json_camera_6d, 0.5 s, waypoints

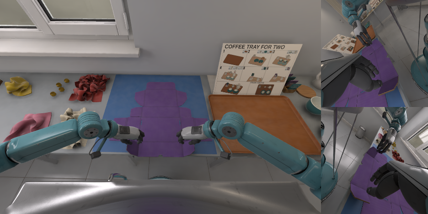R 118 157 578, -2 55 83, -97 -21 12, 19, tips 15 30 124, 21 64 125, 4 64 125. L -119 157 579, 1 55 83, -97 20 -12, 19, tips 16 -30 124, 22 -64 125, 4 -64 125. Base. Head 0 56. Camera 1426, 0 -56 -83
{"right": {"position": [0.118, 0.157, 0.578], "rotation": [-0.240, 0.807, -0.540, -0.971, -0.209, 0.119], "gripper": 0.019, "thumb": [0.015, 0.030, 0.124], "index": [0.021, 0.064, 0.125], "middle": [0.004, 0.064, 0.125]}, "left": {"position": [-0.119, 0.157, 0.579], "rotation": [0.235, 0.807, -0.541, -0.972, 0.203, -0.119], "gripper": 0.019, "thumb": [0.016, -0.030, 0.124], "index": [0.022, -0.064, 0.125], "middle": [0.004, -0.064, 0.125]}, "base": [0.000, 0.000, 0.000], "head": [0.000, 0.981]}

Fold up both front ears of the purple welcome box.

{"right": {"position": [0.147, 0.158, 0.582], "rotation": [-0.241, 0.807, -0.540, -0.970, -0.216, 0.110], "gripper": 0.020, "thumb": [0.016, 0.029, 0.124], "index": [0.021, 0.063, 0.125], "middle": [0.004, 0.064, 0.125]}, "left": {"position": [-0.146, 0.158, 0.582], "rotation": [0.235, 0.805, -0.545, -0.971, 0.213, -0.105], "gripper": 0.019, "thumb": [0.016, -0.029, 0.125], "index": [0.022, -0.064, 0.125], "middle": [0.004, -0.064, 0.125]}, "base": [0.000, 0.000, 0.000], "head": [0.000, 0.980]}
